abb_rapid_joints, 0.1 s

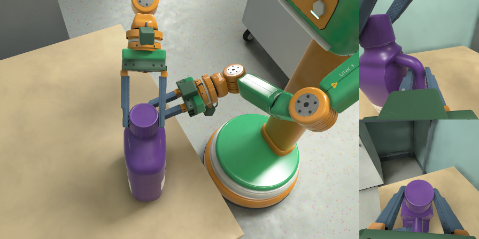R joints 101 13 -134 67 13 20 -86, 518 50 271, 36 73 -58, 90 -44 0, 57. L joints 48 8 -101 78 147 71 -71, 493 -16 178, 96 -13 -24, -14 -99 0, 24. Torso joints 714. Camera 639 364 834, -28 -44 -85, -89 46 6
T_ROB_R: MoveAbsJ [101.4,13.2,-134.2,66.6,13.3,20.0,-86.0], vmax, fine, tool0;
T_ROB_R: g_MoveTo 56.8;
T_ROB_L: MoveAbsJ [48.1,8.5,-101.4,78.3,147.4,70.6,-71.4], vmax, fine, tool0;
T_ROB_L: g_MoveTo 23.9;
Set_torso [713.9];

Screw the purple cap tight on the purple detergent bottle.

T_ROB_R: MoveAbsJ [103.7,14.1,-134.4,75.0,15.1,8.8,-83.1], vmax, fine, tool0;
T_ROB_R: g_MoveTo 47.2;
T_ROB_L: MoveAbsJ [48.3,8.6,-101.3,78.5,148.0,70.3,-71.6], vmax, fine, tool0;
T_ROB_L: g_MoveTo 0.0;
